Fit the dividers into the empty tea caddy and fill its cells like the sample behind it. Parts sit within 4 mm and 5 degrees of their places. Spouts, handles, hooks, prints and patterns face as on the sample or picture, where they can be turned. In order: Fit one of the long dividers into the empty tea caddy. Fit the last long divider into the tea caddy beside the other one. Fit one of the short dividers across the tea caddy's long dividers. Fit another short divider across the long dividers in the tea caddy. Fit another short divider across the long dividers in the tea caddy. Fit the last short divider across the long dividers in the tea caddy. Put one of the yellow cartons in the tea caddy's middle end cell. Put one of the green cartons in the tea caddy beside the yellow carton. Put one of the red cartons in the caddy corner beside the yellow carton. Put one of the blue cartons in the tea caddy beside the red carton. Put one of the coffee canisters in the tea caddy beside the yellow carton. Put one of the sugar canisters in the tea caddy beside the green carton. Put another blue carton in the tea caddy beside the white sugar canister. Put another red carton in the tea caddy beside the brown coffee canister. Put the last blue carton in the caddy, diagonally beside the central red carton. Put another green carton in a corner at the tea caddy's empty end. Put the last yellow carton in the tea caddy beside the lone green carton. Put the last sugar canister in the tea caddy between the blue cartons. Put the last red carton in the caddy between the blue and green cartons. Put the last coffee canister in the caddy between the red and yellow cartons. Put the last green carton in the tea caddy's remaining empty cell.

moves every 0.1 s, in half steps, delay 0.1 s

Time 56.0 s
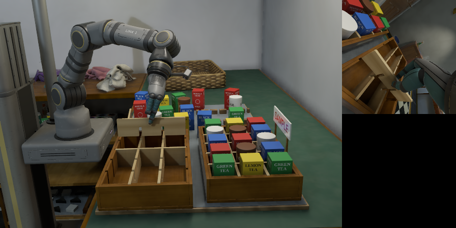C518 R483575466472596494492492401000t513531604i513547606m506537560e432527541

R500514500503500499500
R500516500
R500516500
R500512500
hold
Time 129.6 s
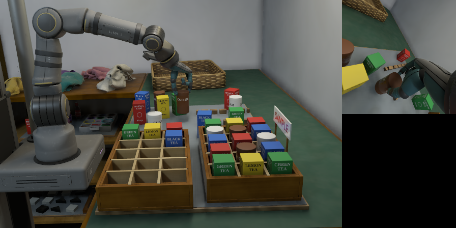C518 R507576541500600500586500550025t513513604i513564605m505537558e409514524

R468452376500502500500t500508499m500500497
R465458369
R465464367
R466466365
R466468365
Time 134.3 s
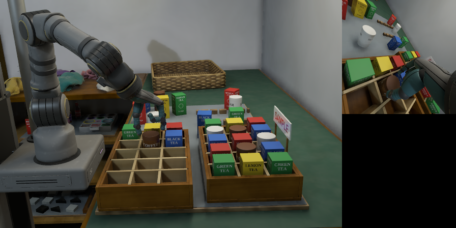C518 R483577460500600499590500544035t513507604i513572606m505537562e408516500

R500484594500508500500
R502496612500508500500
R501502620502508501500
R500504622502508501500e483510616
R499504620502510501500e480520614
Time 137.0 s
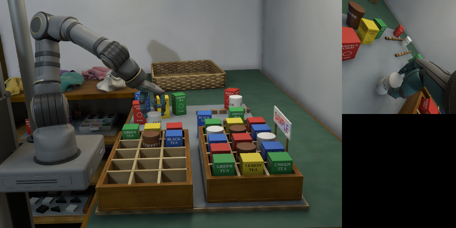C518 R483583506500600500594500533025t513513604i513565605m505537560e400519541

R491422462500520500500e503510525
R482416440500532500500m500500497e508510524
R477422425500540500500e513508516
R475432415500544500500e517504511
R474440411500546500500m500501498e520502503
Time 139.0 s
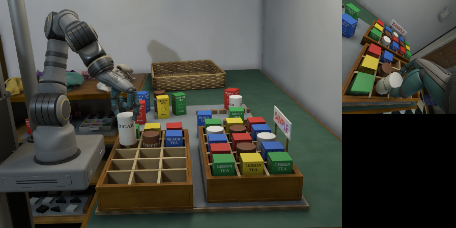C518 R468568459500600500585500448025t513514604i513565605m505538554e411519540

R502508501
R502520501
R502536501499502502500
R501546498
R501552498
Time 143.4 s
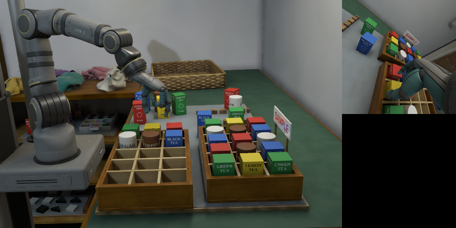C518 R488574482498600500586501449033t513508604i512571605m505536562e395515529

R548504626501494498500
R536504629501494498500e502504522
R521504635501494498500
R510504637
R499504637502494501500
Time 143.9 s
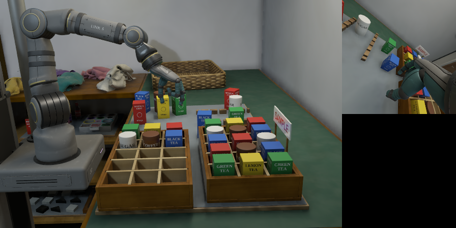C518 R497575510499600499588500453033t513508604i512571605m505536562e397515532

R489502635502494501500
R478502631502494501500
R464504628501494498500
R446504623e455516521
R433504618500496500500e452510501
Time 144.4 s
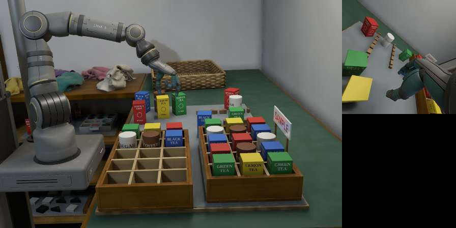C518 R493575539500600499590500456033t513508604i512571605m505536562e392518539

R424502610502496501500e456504481
R418502603502496501500e461500472
R417504599502496501500e468500471
R422508592500496500500e479500477
R440512571
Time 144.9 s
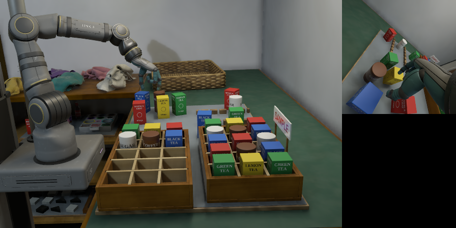C518 R477576563500600500591500459033t513508604i512571605m505536562e383519537

R461512547
R480510524501498503500
R492504510
hold
hold
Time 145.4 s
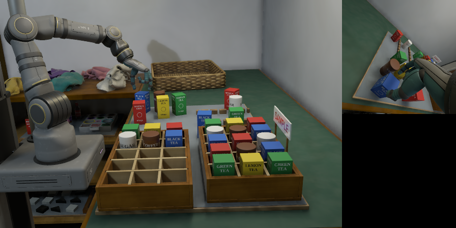C518 R470578572500600500592500460033t513508604i512571605m505536562e381520535

hold
hold
hold
R503500497
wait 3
R500510496
R498520495t500503500i500497500e501498496
R498530495t500505500i500495500e503498497
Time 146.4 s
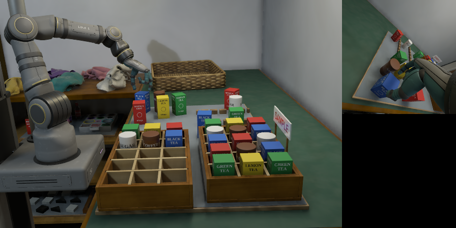C518 R470579571500600500592500460033t513508604i512571605m505536562e381520535

R499532497t500505500i500495500e504498500
R501522498t500505500i500495500e504500501
Rt500504500i500495500e502500501
Rt500504500i500499500
Rt500503500i500497500
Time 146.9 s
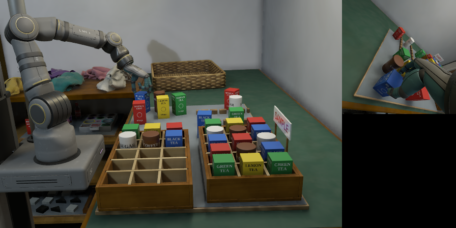C518 R469584571500600500592500460024t513514604i512565605m505536562e382520535

Rt500506499i501493499m500500498
Rm500500497
Rt500507499i501492499e518488481
Rm500500497e536478462
Rm500500497e549474450
Re551478451
Re548484458
Rm500500498e543488465
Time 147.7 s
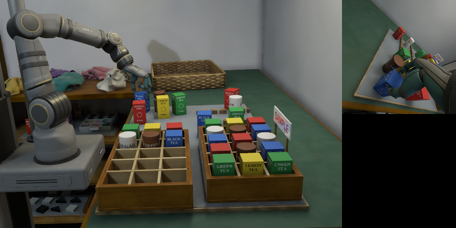C518 R469584571500600500592500460024t513514604i513564605m505536557e388516528

Re537492471
Re533494476
Rt501507499m500501498e527496480
hold
Re520498486
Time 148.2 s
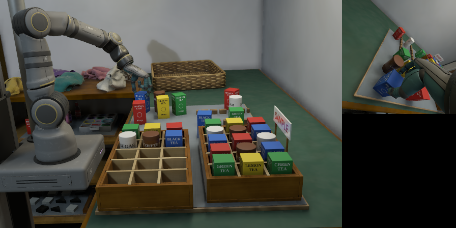C518 R469584571500600500592500460024t513514604i513564605m505537555e396514521

hold
Re520498488
hold
R501490498
R501476498e502500490
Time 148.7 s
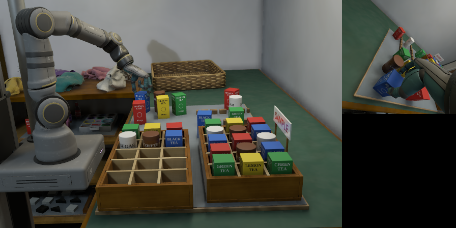C518 R469584571500600500592500460024t513514604i513564605m505537554e399514519

R501450496501500498500
R500424489
R501410464500498500500
R501410436500494500500
R502426406500492500500
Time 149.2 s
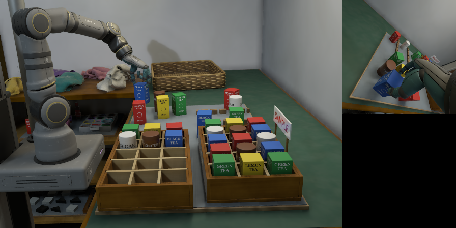C518 R469573569500600500592500460024t513514604i513564605m505537554e397514515

R501442387500490500500
R501458374500490500500
R501468370499488502500e437530435
R501476368497488501500e443534437
R501480368498490499500e448536441
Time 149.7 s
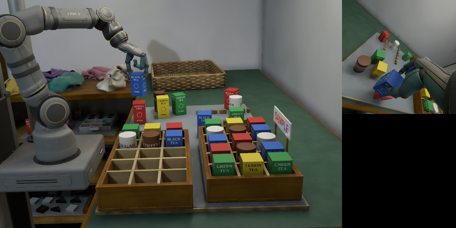C518 R469560546500600501594500467024t513514604i513564605m505537554e382518502

R502484366498490499500e454540442
R500486365500490500500e467546430
R502490366499488502500e479550421
R502494366499488502500e483552427
R502496366497488501500e482548442
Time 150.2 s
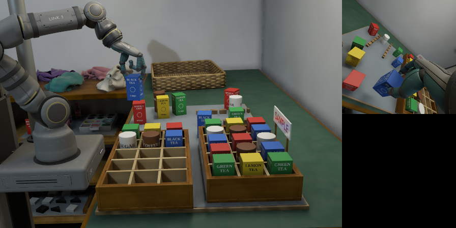C518 R468557517500600501597500475024t513514604i513564605m505537554e373527488

R502496366498490499500e477540465
R502494366498490499500e480532475
R502496366498490499500e488530476
R502494366498488499500e497528469
R501496368498488499500e505528465
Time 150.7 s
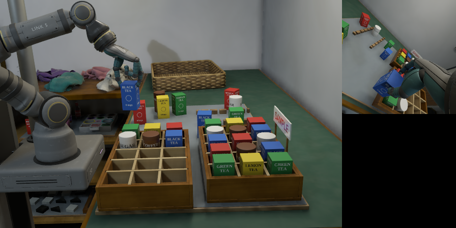C518 R468556488500600501599500484024t513514604i513564605m505537554e369536479

R501496368498490499500e513526466
R501498368497490501500e520524465
R501506370499490502500e522526464
R501518374500490500500e525528462
R501540396500492500500
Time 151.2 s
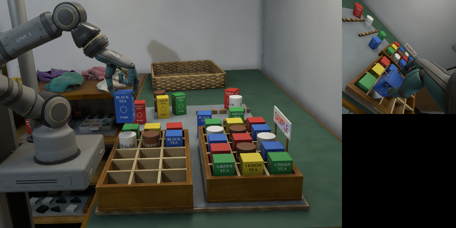C518 R467555460500600500600500492024t513514604i513564605m505537554e372542471

R501560423498494499500
R502564456
R503556480
R502536494
R503518499
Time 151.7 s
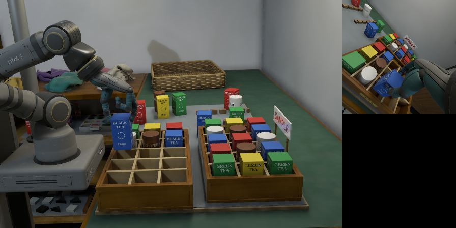C518 R467566444500600500600500497024t513514604i513564605m505537554e372548466

hold
hold
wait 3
R501498503
hold
hold
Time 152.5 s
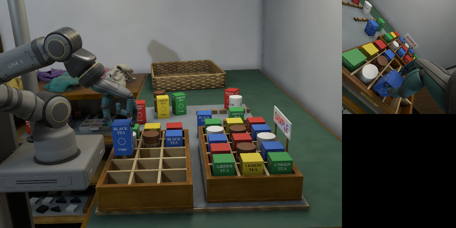C518 R467568444501600500600499497024t513514604i513564605m505537554e372549466

hold
R502510501
R502522501
R502538501499498502500e494516493
R503548499
R504552500
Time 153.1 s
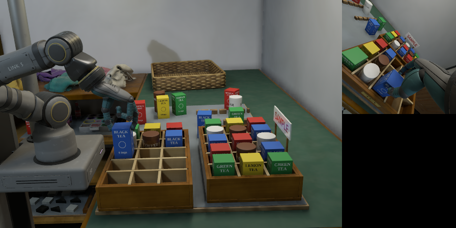C518 R467571444500600500600500497024t513514604i513564605m505537554e371550466

R504552500e490506503
R504540500e493496508
R503530499t500505500i500495500e495490509
R502516501t500502500i500498500
Rt500499500i500501500
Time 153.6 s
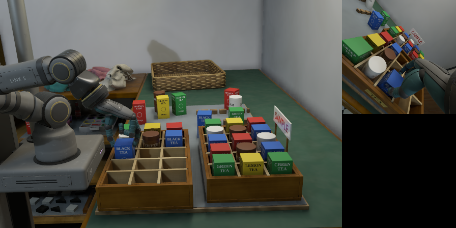C518 R468581444500600500600500498024t513514604i513564605m505537554e369551466

Rt500499500i500501500
Rt500498500i500502500
Rt500497500i500502500
Rt500495500i500505500m500500501
Rt500497500m500499504
Rt500498500m500499506
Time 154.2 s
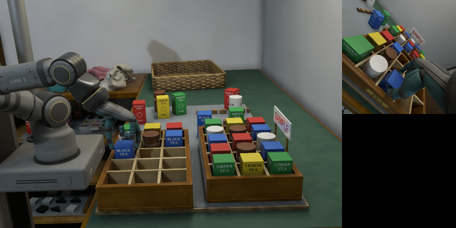C518 R468582444500600500600500498031t513509604i512569606m505537554e369551466

Rm500499506
Rm500500505
hold
hold
R500486504
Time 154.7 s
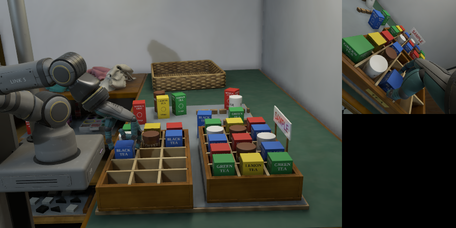C518 R468582444500600500600500498032t513508604i512571605m505536562e369551466

R501472513t500499500i500501500
R501460541
R503458572500498500500
R500470605e484478526
R501484625500496500500e481480527
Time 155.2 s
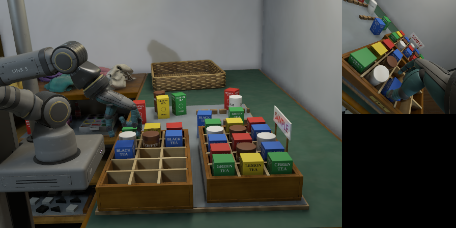C518 R468576452500600499600500498034t513508604i512571605m505536562e369548468

R500496635e483482528
R500500639502496501500e487480527
R499502641502496501500e493478525
R499502641502496501500e500474523
R500502639502496501500e507472520
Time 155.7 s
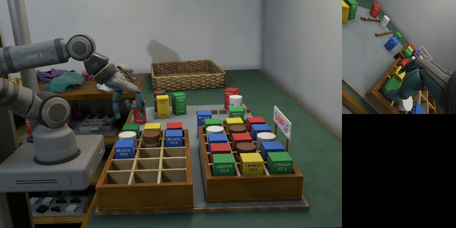C518 R468575481500600499600500500034t513508604i512571605m505536562e365543475

R500502639502496501500e514468518
R500500639e523464519
R500500639503496499500e529460520
R500500639e538454525
R500502639502496501500e544450530
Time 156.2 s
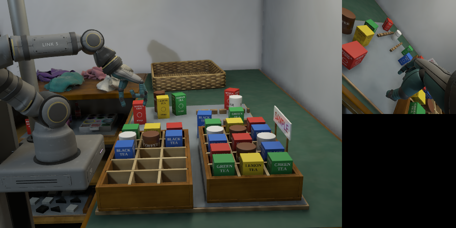C518 R468575511500600499600500502034t513508604i512571605m505536562e369535479

R502504636502496501500e548448536
R500506629e549452540
R501508599503496499500
R501510569
R502508535
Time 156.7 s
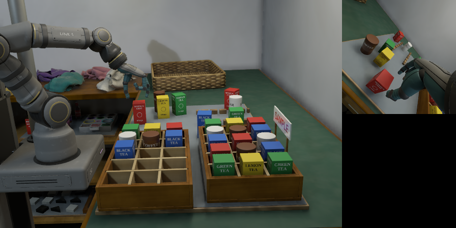C518 R468576536500600499600500504034t513508604i512571605m505536562e378525487

hold
hold
hold
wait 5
R503512499
R501524496t500503500i500498500
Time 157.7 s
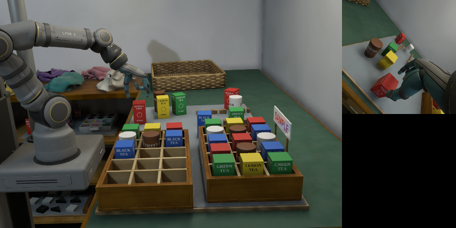C518 R469577540500600500600500505034t513508604i512571605m505536562e380523489

R501534496t500505500i500496500
R503532497500502500500t500505500
R503524499t500505500i500496500
Rt500504500i500495500
Rt500504500i500495500
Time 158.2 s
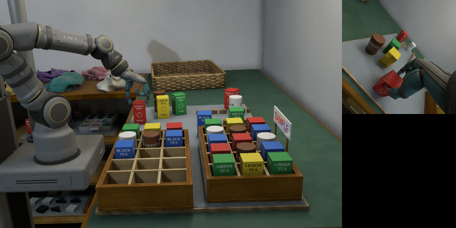C518 R469583540500600500600500504027t513512604i512567606m505536562e380523490

Rt500499500i500499500
Rt500503499i501496499
R501498498t500506499i501493499m500500497
R503486499
R501470496t501508499
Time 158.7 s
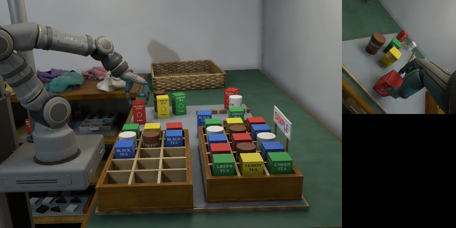C518 R469583540500600500600500504024t513514604i513564605m505537561e380523490

R505452481m500500497
R508442458
R514442424499502502500i500493499m500500497e483524466
R518448398e478530462
R521458379e476532463
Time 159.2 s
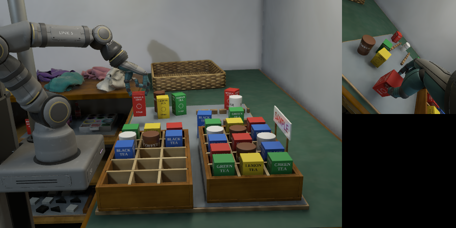C518 R470573532500600500600500504023t513514604i512564605m505537557e378525487

R521464373500504500500m500501498e477532470
R520468370e482528474
R522468371498504499500e490522477
R522468371e497518480
R522468371498504499500e503514480
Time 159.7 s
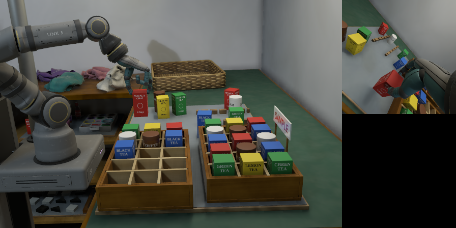C518 R474565504500600501600500502024t513514604i512564605m505538554e374532480

R522468371e510510480
R522468369e517508479
R522472369497504501500e525506480
R522474369e530506477
R522476371498504499500e535506475
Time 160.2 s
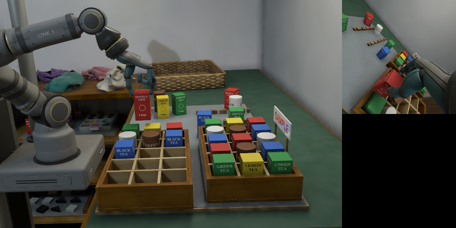C518 R478558476500600500600500500024t513514604i512564605m505538554e376534475

R522480371500504500500e540508473
R520492375t499507499i501493499
R518510385
R515538411498502499500
R513558439
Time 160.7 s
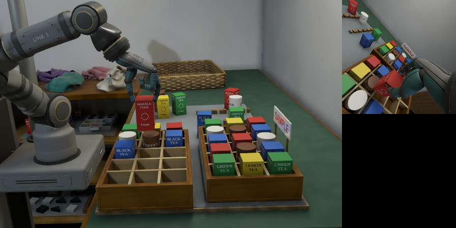C518 R481557450500600501600500498024t512514604i512564605m505538554e385537469

R508562469
R503552486
R501532496
hold
hold
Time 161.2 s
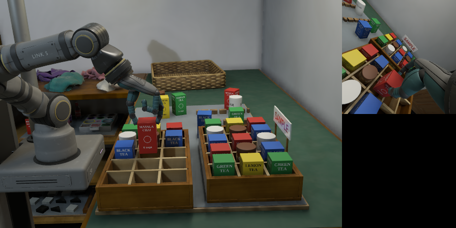C518 R482567443500600500600500497024t512514604i512564605m505538554e384540466

hold
hold
hold
Rt501507500
R501498503
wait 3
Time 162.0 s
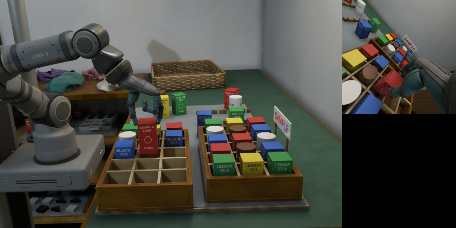C518 R482567444500600500600500497024t512514605i512564605m505538554e384540466

R500510500
R502522501499500502500
R503538499501502503500e497512492
R503550499e495516490
R503554499501502503500
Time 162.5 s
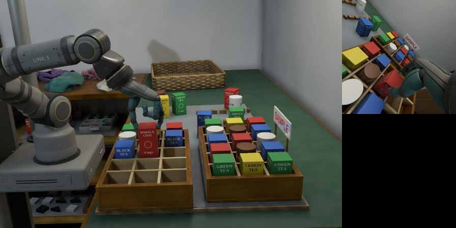C518 R482571444499600500600501497024t512514605i512564605m505538554e384541466

R502552501
R502542501501500503500
R502532501t501505499i501495500
Rt500502500i500498500
R502508501t500499500i500501500
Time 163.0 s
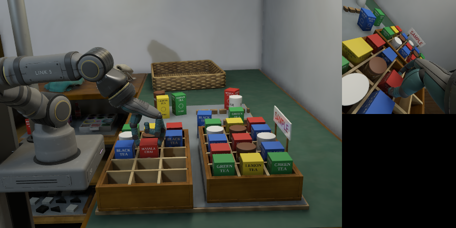C518 R482581444498600501600502497024t513514605i512565605m505538554e383543464

Rt500499500i500501500
Rt500498500i500502500
Rt500498500i500503500
Rt500498500
Rt500498500i500501500m500500502
Rt500499500m500499504
Rm500499506
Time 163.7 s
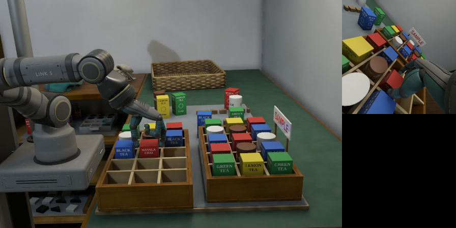C518 R482582444498600501600502497029t512511605i512568605m505538555e383544464

hold
hold
R502488501
R503474503t500497500i500503500
R511456515i500504500m500500501
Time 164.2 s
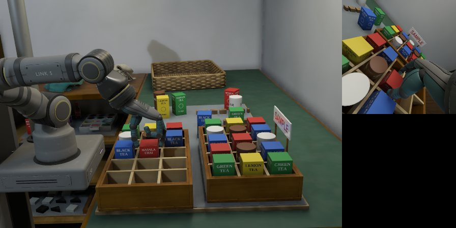C518 R482581444498600501600502497029t512510605i512568605m505537560e383543464

R522448532500502500500
R538458557498504499500m500500501
R551476579498504499500m500500501e533466519
R562494596500506500500e540464519
R567502605500506500500e547464522
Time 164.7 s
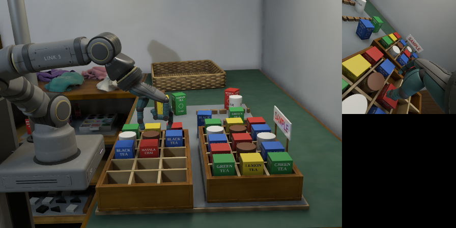C518 R488573452498600500600502495034t512508605i512571605m505536562e387538467

R568506607500506500500
R568508607499506497500
R568510607499506497500
R568510607499506497500
R568510607501506498500
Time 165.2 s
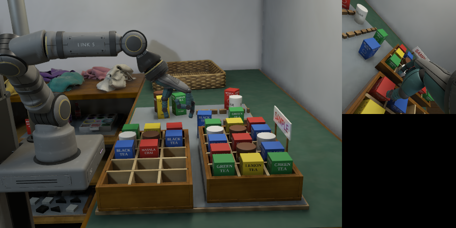C518 R503574474498600500600502490034t512507605i512572605m505536562e399529473

R569508606501506498500e573476545
R566508600501506498500
R561510592
R546514571499504497500
R529516547
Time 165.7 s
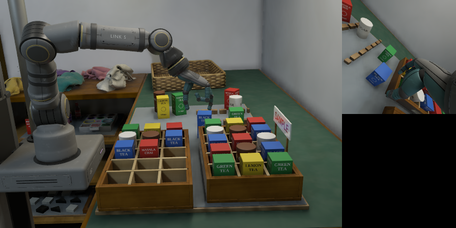C518 R517576496499600500599501486034t512507605i512572605m505536562e415524483

R515512523
R505506508
hold
hold
hold
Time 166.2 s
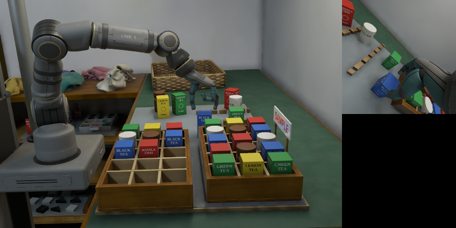C518 R521578503500600500599500485034t512507605i512572605m505536562e419523486

hold
hold
R501500498
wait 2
R501512498
R499522497500502500500t500502500i500497500
R499530497t500504500i500495500
R500530500
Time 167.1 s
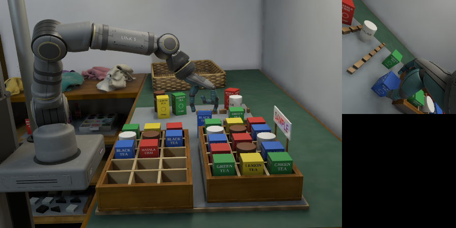C518 R521581502500600499599500484033t512508605i512570605m505536562e419524486

R500522500502502501500t500504500i500495500
Rt500504500i500495500
Rt500504500i500495500
R501500498500500500500t500499500i500498500
Rt501503500i501496500
R501498498t500506499i501493499m500500497
R500486500i501494499
